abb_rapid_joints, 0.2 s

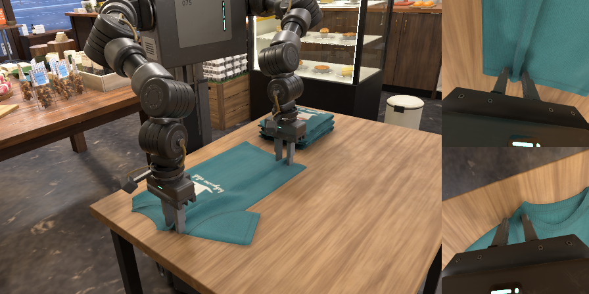R joints 89 27 -123 46 -64 21 13, 645 -410 14, 0 0 -100, -98 -20 0, 27. L joints 91 -12 -122 59 -62 16 -94, 569 -22 15, 1 0 -100, -98 -19 -1, 28. Torso joints 720. Camera 1255 -646 509, -77 46 -44, 54 84 -6
T_ROB_R: MoveAbsJ [88.5,27.1,-122.9,46.4,-63.6,21.2,13.1], vmax, fine, tool0;
T_ROB_R: g_MoveTo 27.5;
T_ROB_L: MoveAbsJ [90.5,-12.3,-122.1,58.6,-61.9,16.3,-93.8], vmax, fine, tool0;
T_ROB_L: g_MoveTo 27.8;
Set_torso [720.4];

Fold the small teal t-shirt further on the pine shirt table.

T_ROB_R: MoveAbsJ [88.4,27.8,-122.6,47.5,-63.5,20.5,13.5], vmax, fine, tool0;
T_ROB_R: g_MoveTo 22.5;
T_ROB_L: MoveAbsJ [90.3,-12.4,-122.2,58.5,-62.1,16.8,-93.9], vmax, fine, tool0;
T_ROB_L: g_MoveTo 22.8;
